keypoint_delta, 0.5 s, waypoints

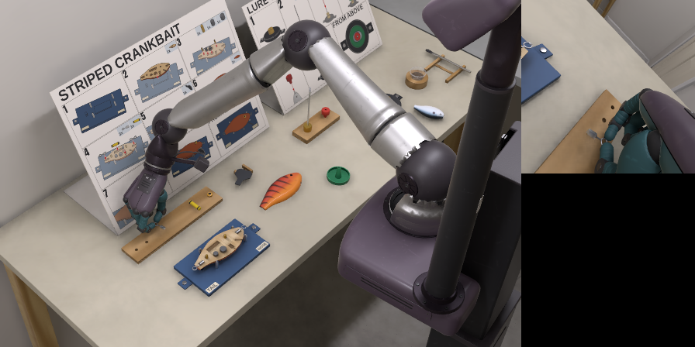R -230 1382 1187, 1 100 2, -53 2 -85, 0, tips 18 35 106, 19 54 109, 6 44 64, -10 42 58, -22 41 52. Base. Camera 1408, 0 71 70, 100 -1 0

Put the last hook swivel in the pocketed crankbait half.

R541480484484500503510499497t500505498i501496497m500500500r500499501l500500500
